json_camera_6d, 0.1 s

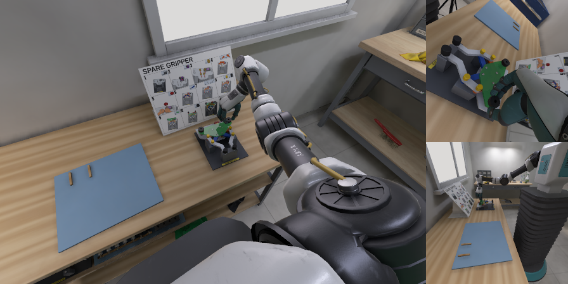R 70 -101 829, -1 60 80, -93 29 -23, 22, tips 15 27 124, 24 63 126, 7 66 125, -10 40 66, -21 39 60. Base. Head -31 53. Camera 1493, 0 -59 -80
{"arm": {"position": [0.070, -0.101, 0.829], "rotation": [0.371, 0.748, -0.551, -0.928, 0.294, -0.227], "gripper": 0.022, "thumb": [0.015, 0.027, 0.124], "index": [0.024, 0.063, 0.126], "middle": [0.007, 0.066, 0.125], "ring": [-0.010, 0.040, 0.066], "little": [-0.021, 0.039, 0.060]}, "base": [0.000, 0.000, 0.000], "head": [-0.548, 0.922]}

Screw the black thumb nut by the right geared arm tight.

{"arm": {"position": [0.071, -0.101, 0.829], "rotation": [0.345, 0.755, -0.558, -0.939, 0.274, -0.210], "gripper": 0.005, "thumb": [0.016, 0.038, 0.122], "index": [0.023, 0.060, 0.124], "middle": [0.006, 0.059, 0.124], "ring": [-0.010, 0.040, 0.063], "little": [-0.020, 0.039, 0.058]}, "base": [0.000, 0.000, 0.000], "head": [-0.547, 0.922]}
